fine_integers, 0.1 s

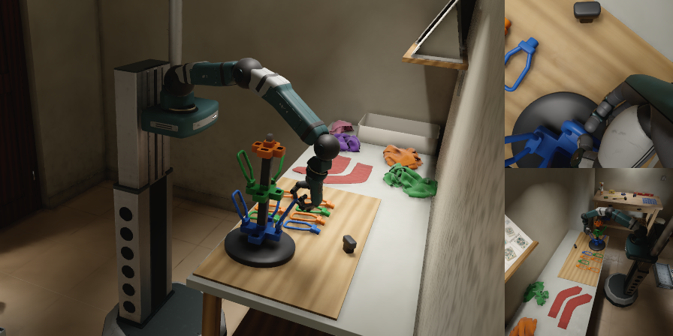R 583 -189 1051, -77 15 -62, 62 -5 -78, 0, tips 18 35 107, 19 55 108, 6 44 66. Base. Camera 906 -1514 1727, -31 87 -39, 93 36 7
58314,-18936,105135,-17484,-15431,6881,0,1793,3505,10677,1869,5522,10762,640,4387,6577,0,0,0

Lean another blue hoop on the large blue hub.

58322,-18934,104824,-17477,-15435,6852,6,1801,3828,10494,1945,5201,10593,634,4442,6528,1,0,2
